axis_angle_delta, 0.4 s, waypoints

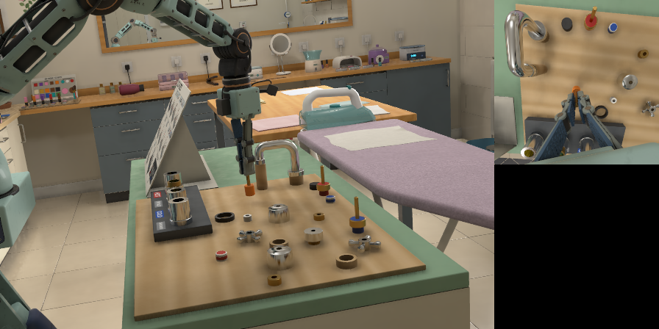R 580 140 102, 1 0 -100, 33 -94 0, 8. Base. Camera 365 -1171 436, 16 96 -24, 98 -19 -10

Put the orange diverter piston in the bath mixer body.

position: -6.5 -4.7 3.7; rotation: 0.05 0.99 -0.09 0.3; gripper: 0.0
base: 0.0 0.0 0.0
